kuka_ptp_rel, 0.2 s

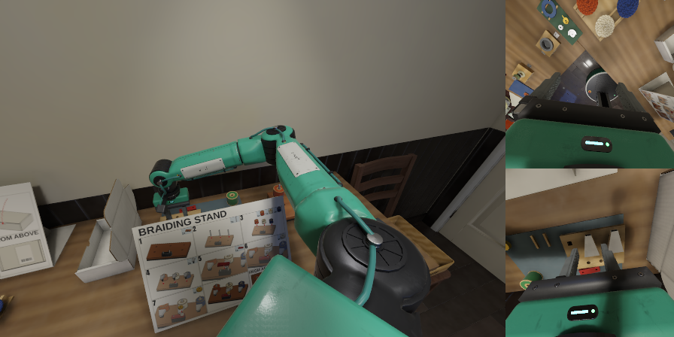R joints 84 48 -100 90 -94 76 80, 632 -303 99, 0 -1 -100, 60 80 0, 44. L joints 113 51 -100 89 104 -98 38, 624 337 376, 0 0 -100, 0 -100 0, 110. Torso joints 732. Base. Head -53 35. Camera 109 -70 680, 49 -66 -58, -80 -60 0

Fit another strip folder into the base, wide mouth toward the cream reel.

R: PTP_REL {A1 -1.43, A2 -0.44, A3 -0.29, A4 -0.93, A5 -0.80, A6 -1.36, A7 -0.23}
